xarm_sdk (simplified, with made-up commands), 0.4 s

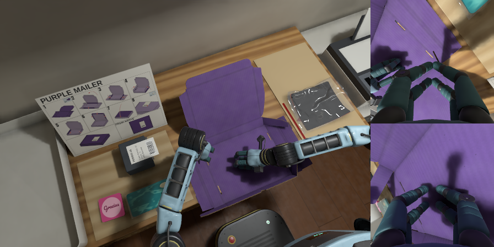R 453 36 24, 28 46 -84, -43 -72 -54, 12, tips 18 -14 131, 19 15 131, -19 15 131, -19 -14 131. L 526 179 118, -1 -21 -98, 71 68 -15, 0, tips 19 7 131, 19 -6 130, -19 -7 130, -19 6 130. Base. Camera 321 331 1030, 35 -14 -93, -39 -92 0
right.set_servo_cartesian([453.4, 36.4, 23.8, -147.5, -0.2, -31.0])
right.set_gripper_position(94)
right.move_thumb(18.4, -13.8, 130.7)
right.move_index(18.6, 14.7, 131.0)
right.move_middle(-18.6, 14.6, 130.9)
right.move_ring(-18.6, -13.9, 130.5)
left.set_servo_cartesian([525.7, 178.5, 117.9, -171.3, 8.1, 135.1])
left.set_gripper_position(0)
left.move_thumb(18.8, 7.4, 130.8)
left.move_index(18.6, -5.7, 129.7)
left.move_middle(-18.6, -7.3, 130.2)
left.move_ring(-18.6, 5.9, 130.3)
base.move(0.0, 0.0, 0.0)

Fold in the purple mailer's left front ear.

right.set_servo_cartesian([453.5, 34.5, 9.6, -148.2, -0.1, -31.2])
right.set_gripper_position(316)
right.move_thumb(18.4, -14.4, 130.4)
right.move_index(18.6, 43.6, 134.5)
right.move_middle(-18.6, 45.7, 134.9)
right.move_ring(-18.6, -14.2, 130.6)
left.set_servo_cartesian([487.7, 186.9, 111.0, -175.9, 17.8, 120.0])
left.move_thumb(18.8, 4.6, 129.8)
left.move_index(18.6, -2.8, 128.7)
left.move_middle(-18.6, -4.0, 128.6)
left.move_ring(-18.6, 2.6, 128.6)
